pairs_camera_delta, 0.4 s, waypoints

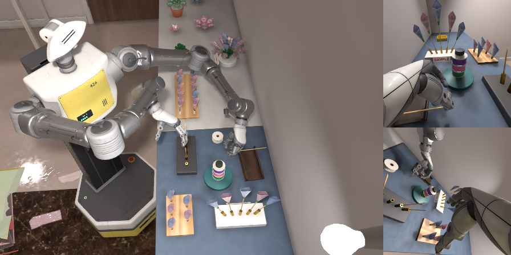R -89 52 1371, -2 90 44, 97 12 -19, 104, tips 9 -10 133, 25 112 135, 7 113 135, -11 113 131. L 172 113 1572, -47 65 60, -28 -75 59, 4, tips 17 -36 122, 18 -66 123, 7 -47 80, -11 -44 71. Base. Camera 1397, -3 -61 -79

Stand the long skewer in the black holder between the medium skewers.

R: position x=+0 y=+0 z=+0 | L: position x=+107 y=-23 z=+19 rotation rx=+6.4 ry=+26.0 rz=-10.3 grip=+1 thumb thumb_x=+0 thumb_y=+0 thumb_z=+0 index index_x=+0 index_y=+0 index_z=+0 middle middle_x=+0 middle_y=+0 middle_z=+0 ring ring_x=+0 ring_y=+0 ring_z=+0 | base forward=+0 left=+0 turn_left=+0.0
